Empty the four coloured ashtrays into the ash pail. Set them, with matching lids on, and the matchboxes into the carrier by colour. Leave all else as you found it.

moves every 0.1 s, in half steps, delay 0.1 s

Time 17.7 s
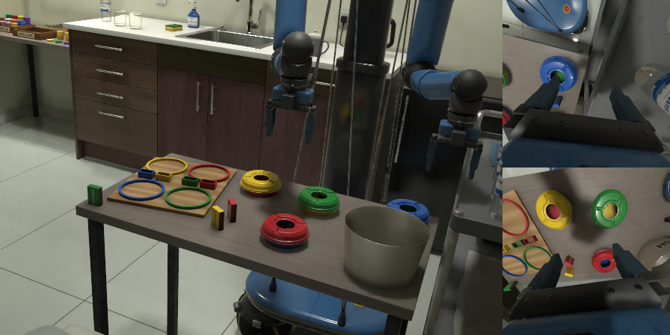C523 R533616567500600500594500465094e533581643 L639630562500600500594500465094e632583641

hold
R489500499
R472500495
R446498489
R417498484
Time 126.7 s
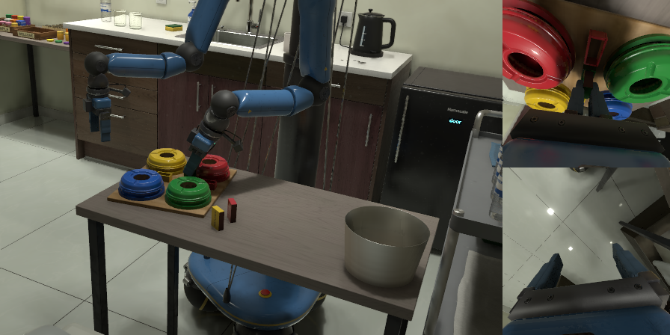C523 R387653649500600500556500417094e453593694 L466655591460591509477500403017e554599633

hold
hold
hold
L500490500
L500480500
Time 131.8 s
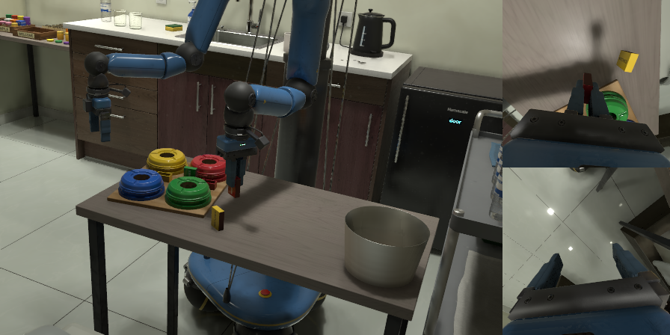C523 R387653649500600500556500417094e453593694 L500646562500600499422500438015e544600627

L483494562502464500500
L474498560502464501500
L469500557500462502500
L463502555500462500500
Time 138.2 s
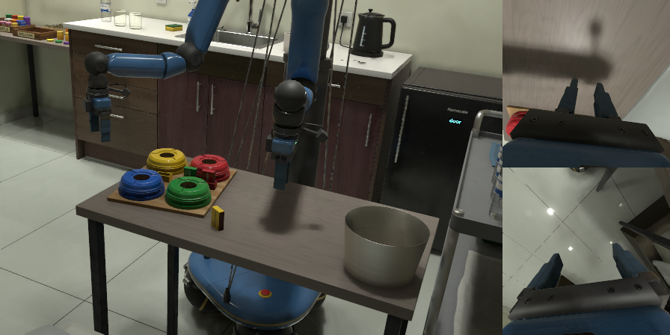C523 R387653649500600500556500417094e453593694 L535642549499600500476500403033e543600626

L600500464
L601500466
L602500470
L603500474
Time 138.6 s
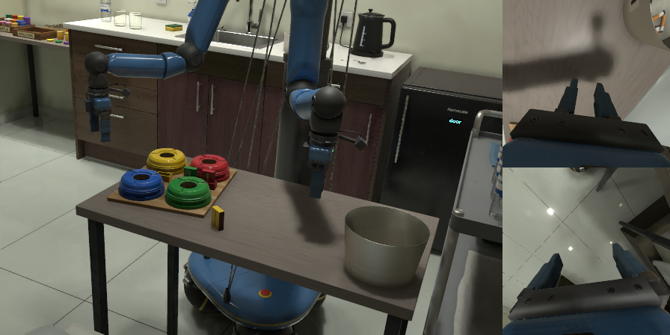C523 R387653649500600500556500417094e453593694 L557642541499600500476500403033e544599617

L604500479
L605502481
L606504485
L607506489
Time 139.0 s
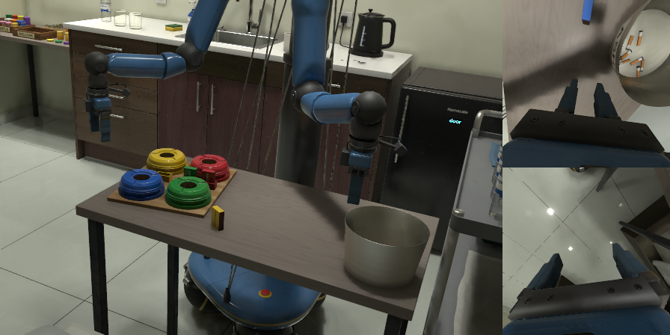C523 R387653649500600500556500417094e453593694 L580642537499600500476500403033e550598608

L604512494
L598518495
L572524498
L541526500
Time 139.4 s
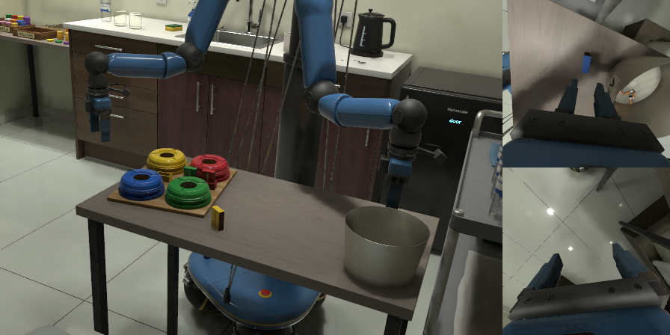C523 R387653649500600500556500417094e453593694 L602646536499600500476500403033e559595601

L516516500
hold
hold
hold
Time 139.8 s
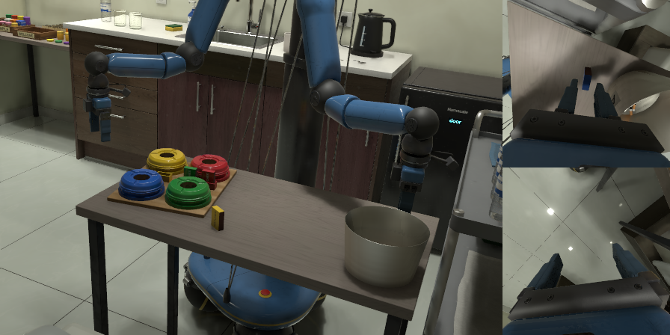C523 R387653649500600500556500417094e453593694 L605649536500600500476500403033e559595601

L500526498
L501550498
L500548500
L500534500500500498480
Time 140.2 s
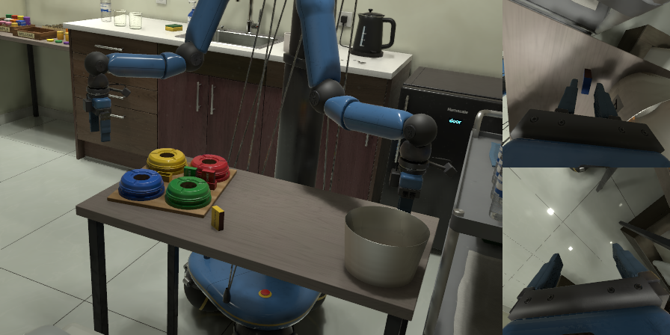C523 R387653649500600500556500417094e453593694 L605656535500600500476500403033e559595601

L500518500
L500506500500500500500
hold
hold
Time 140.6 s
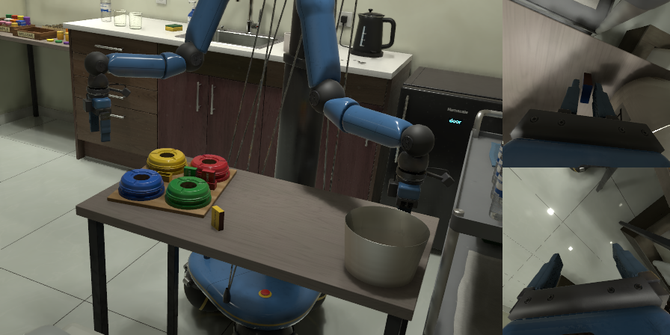C523 R387653649500600500556500417094e453593694 L605659535500600500476500403015e559595601

hold
hold
hold
L500488500
L498474500
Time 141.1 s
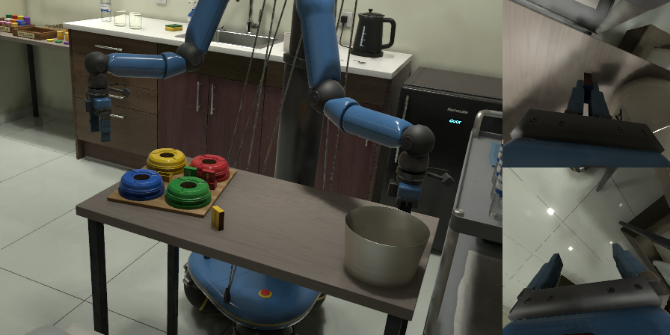C523 R387653649500600500556500417094e453593694 L605658535500600500476500403015e559595601

L488454503
L475438506
L449436511
L423444516
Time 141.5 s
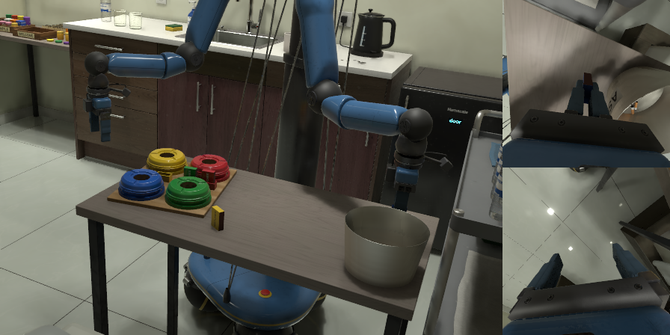C523 R387653649500600500556500417094e453593694 L599646537500600500476500403015e556596604

L406460520
L399474524
L395486527
L397492526
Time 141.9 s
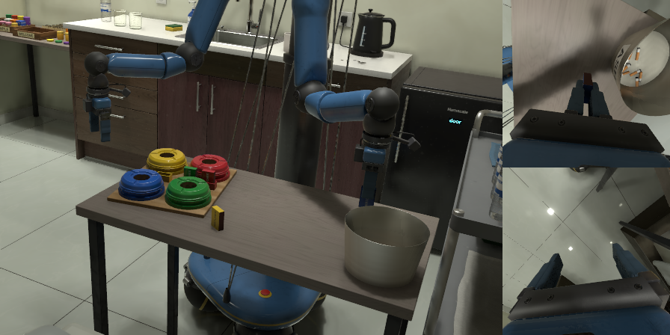C523 R387653649500600500556500417094e453593694 L577639542501600500476500403015e547599614

L395498527
L396500529
L396500531
L396502531
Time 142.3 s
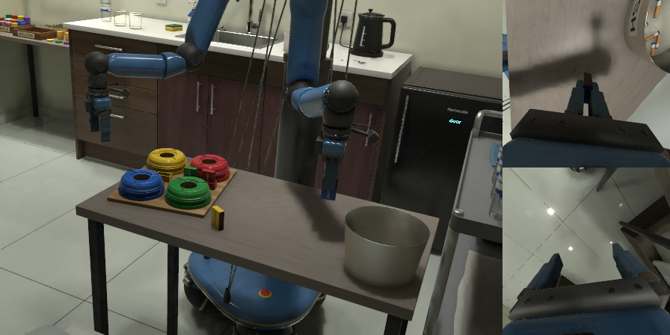C523 R387653649500600500556500417094e453593694 L554639548501600500476500403015e543600624

L396502531
L395502533
L397502535
L397500535
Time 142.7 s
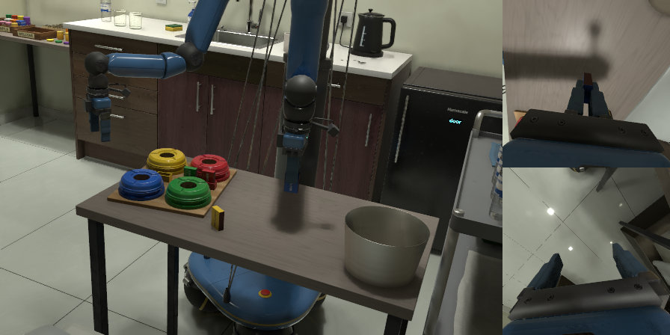C523 R387653649500600500556500417094e453593694 L531639555501600500476500403015e544599631

L397500535
L398502539
L398502539
L398500539
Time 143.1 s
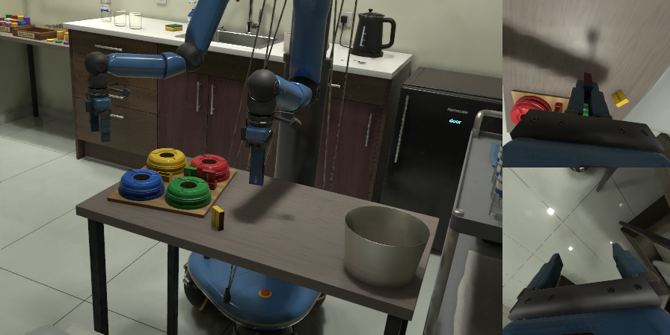C523 R387653649500600500556500417094e453593694 L509639563501600500476500403015e546599631

L399500541
L399502542
L400502544
L398500545
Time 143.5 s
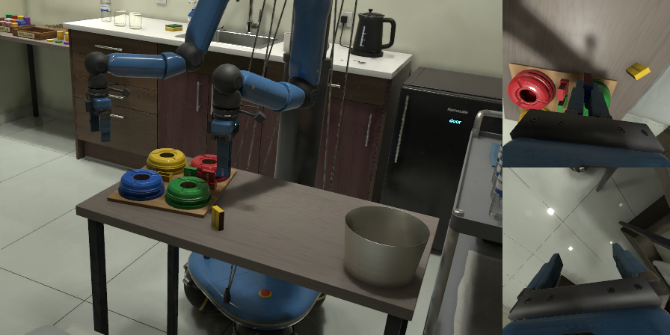C523 R387653649500600500556500417094e453593694 L487639573501600500476500403015e543600625

L400500544
L400500544
L400502546
L401502548
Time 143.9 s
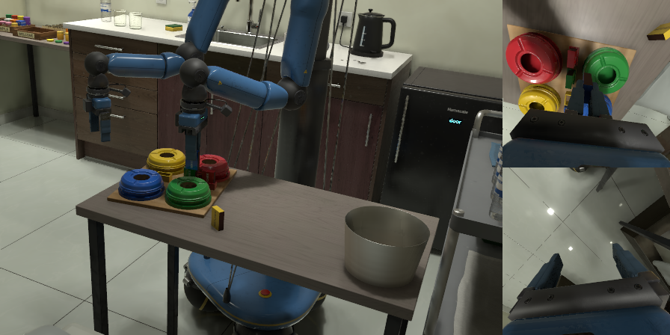C523 R387653649500600500556500417094e453593694 L465639583501600500476500403015e533599619

L401506550
L403510550
L408520551
L415530547
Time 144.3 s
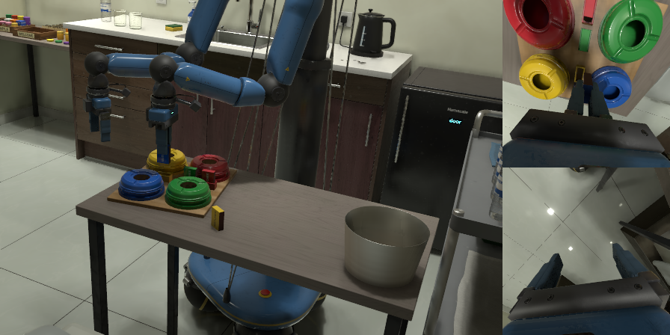C523 R387653649500600500556500417094e453593694 L444642594501600500476500403015e519596617

L438536532
L467536517
L487522507
hold
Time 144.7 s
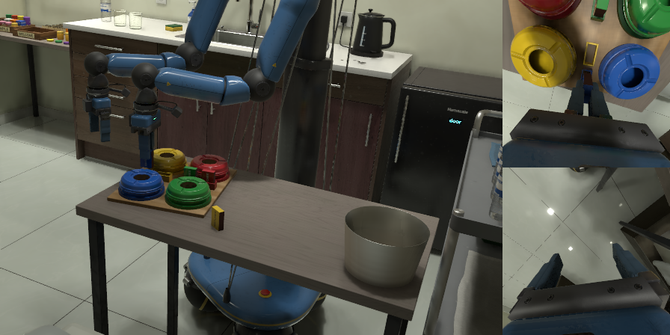C523 R387653649500600500556500417094e453593694 L435649598501600500476500403015e512594617

L500500500
hold
hold
L500504500500498500500
L500508500
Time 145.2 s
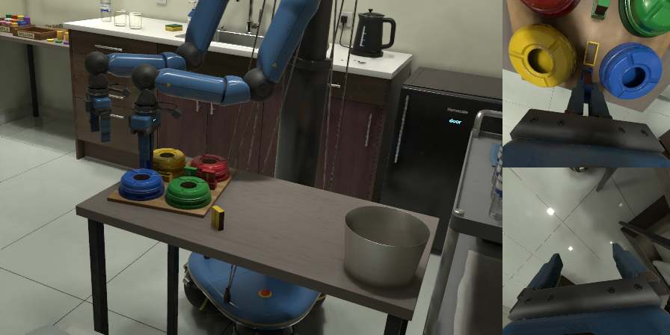C523 R387653649500600500556500417094e453593694 L435649598500600500476500403015e512594617

L500510500
L500510500
L500510500
L500510500
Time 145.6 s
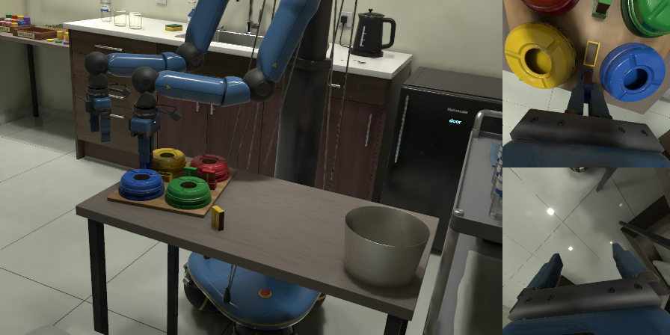C523 R387653649500600500556500417094e453593694 L435651598500600500477500403015e512594617

L500510500
L500510500
L500510502
L500510502
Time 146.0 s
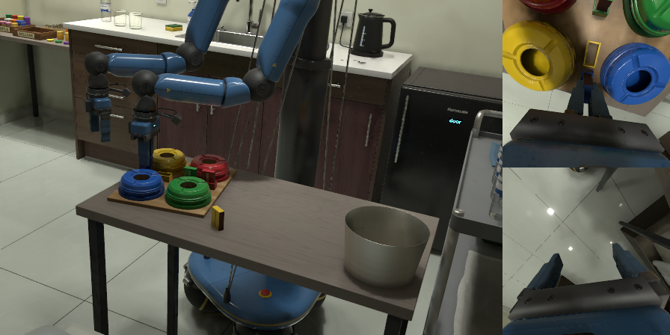C523 R387653649500600500556500417094e453593694 L435654598500600500477500403015e512594617

L502510500
L500508500500500500511
L500506500
L500504500
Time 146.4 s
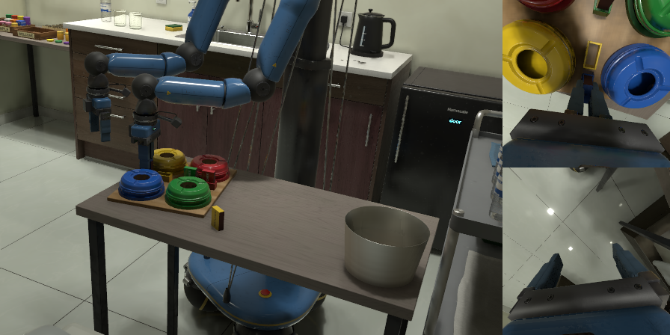C523 R387653649500600500556500417094e453593694 L435656598500600500477500403015e512594617

hold
hold
hold
hold
hold
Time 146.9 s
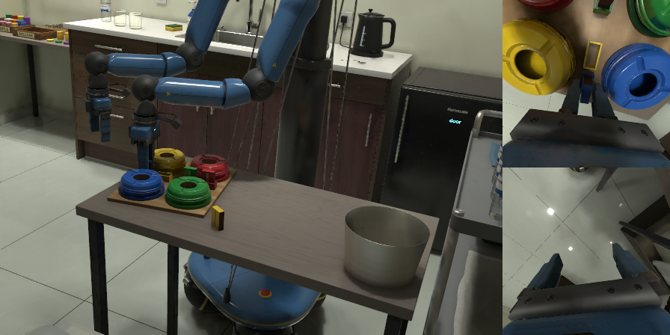C523 R387653649500600500556500417094e453593694 L435656598500600500477500403026e512594617

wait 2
L500490500
L500480500
L500472500
L505464497500502500507
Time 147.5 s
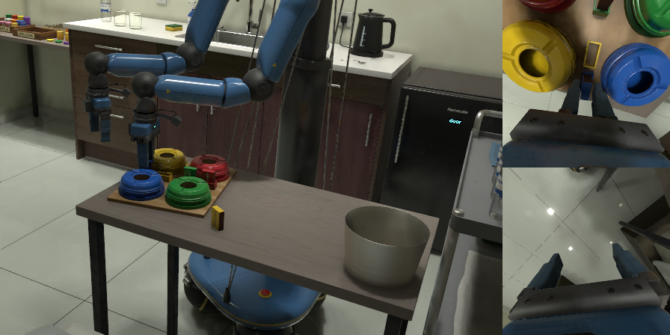C523 R387653649500600500556500417094e453593694 L435652598500600500477500403026e512594617

L523462478500508500500
L542466454500516500500
L558478436500522500500
L569492424500526500500
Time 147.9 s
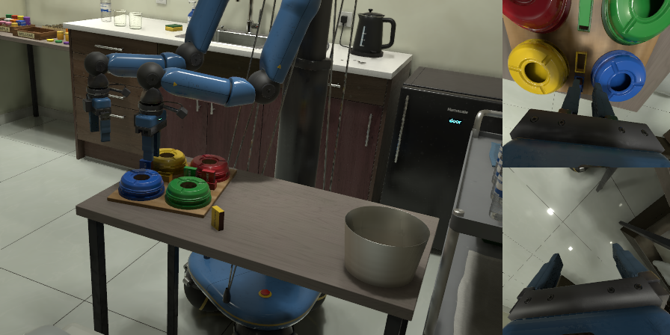C523 R387653649500600500556500417094e453593694 L443645589500600500466500406033e518596616

L572500419500526500500
L572500419500524498500
L571500422498524499500
L571500422498526500500
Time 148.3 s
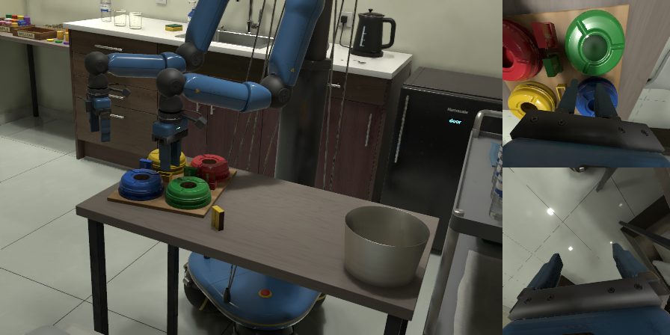C523 R387653649500600500556500417094e453593694 L459645571500600500449500414033e526597614

L572500419500526500500
L572500419500526498500
L572500419498526499500
L570500420498524499500
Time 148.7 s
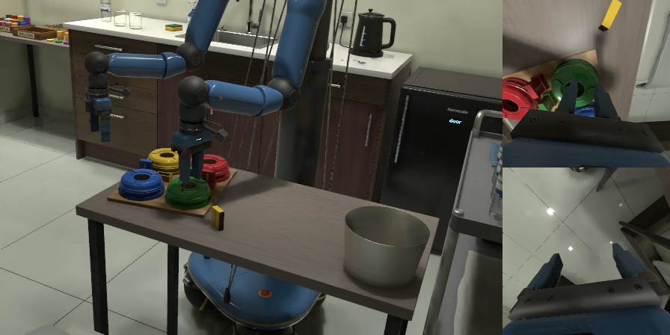C523 R387653649500600500556500417094e453593694 L475645554500600500432500426033e530598611

L570502420500524498500
L567506423500524500500
L550514444498520500500
L530520465498514499500
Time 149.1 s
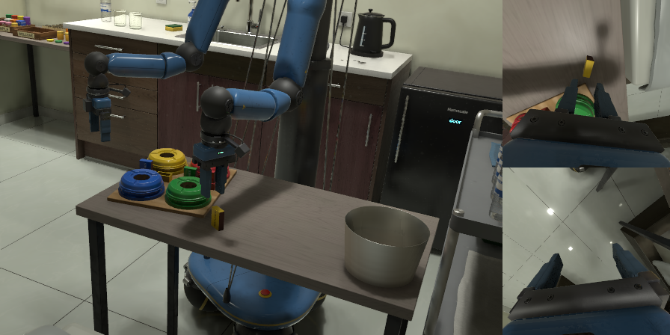C523 R387653649500600500556500417094e453593694 L490647538500600500421500439033e531597606

L512512484
L503502495
hold
hold
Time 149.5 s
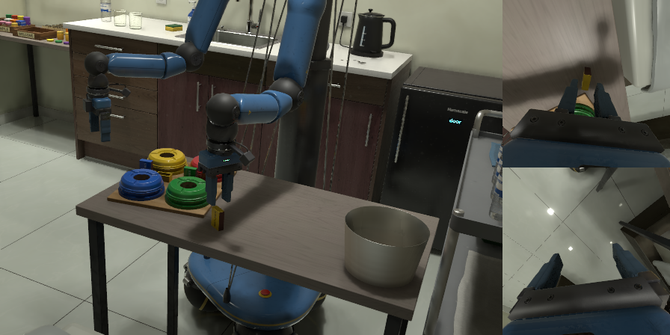C523 R387653649500600500556500417094e453593694 L491649536500600500419500441033e531597605

L500526502
L500548502
L500546500500500502500
L500534500500500502480
